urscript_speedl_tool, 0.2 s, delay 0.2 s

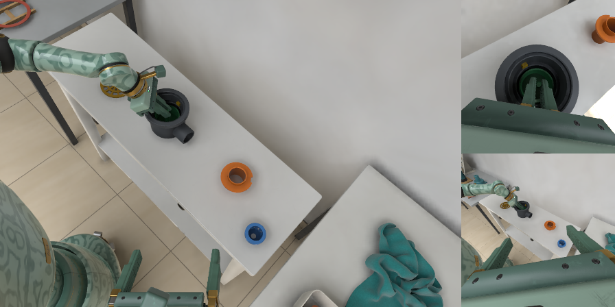R -22 528 81, 12 54 84, 98 -21 -1, 110. L -93 856 556, 57 82 0, 0 0 -100, 11. Camera 930, 10 89 44, 99 -12 0

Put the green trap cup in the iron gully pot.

speedl(in_tool([0.000, 0.000, 0.000, 0.00, 0.00, 0.00]), a=5) # right
rq_move(0) # right
speedl(in_tool([-0.001, 0.004, 0.002, 0.00, 0.00, 0.00]), a=5) # left
rq_move(191) # left
